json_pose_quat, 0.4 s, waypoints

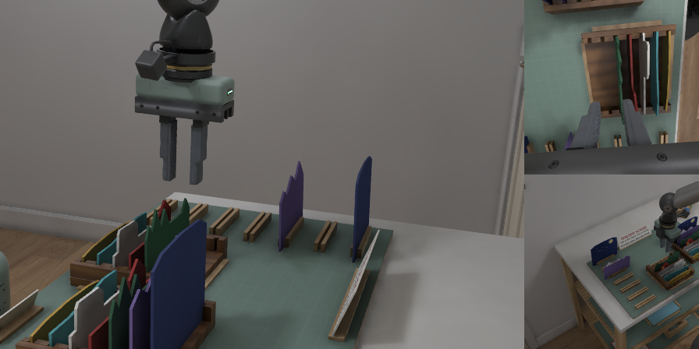R 366 214 145, -1 0 -100, -100 0 1, 24. Base. Camera 694 -639 413, -25 93 -28, 96 27 5
{"arm": {"position": [0.366, 0.214, 0.145], "rotation": [0.003, 0.706, -0.708, -0.004], "gripper": 0.024}, "base": [0.000, 0.000, 0.000]}

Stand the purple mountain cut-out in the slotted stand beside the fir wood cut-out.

{"arm": {"position": [0.445, 0.346, 0.144], "rotation": [0.002, 0.706, -0.708, -0.002]}}
